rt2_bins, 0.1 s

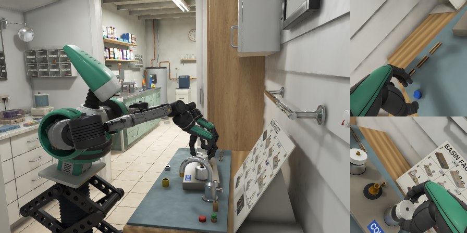R 596 -101 129, 2 1 -100, 90 43 2, 39, tips 15 18 124, 24 71 126, 6 71 125, -10 43 56, -22 41 51. L 574 381 57, 4 0 -100, -97 24 -4, 42, tips 15 -18 124, 24 -75 125, 6 -76 125, -10 -40 66, -21 -39 60. Base. Camera 713 -1161 470, -20 96 -17, 98 20 -2

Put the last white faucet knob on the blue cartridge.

0 128 128 125 128 128 128 192 128 128 128 128 128 128 128 128 128 128 128 128 128 128 128 128 128 128 128 128 128 158 128 122 127 128 130 127 128 130 126 128 128 128 127 128 127 128 128 128
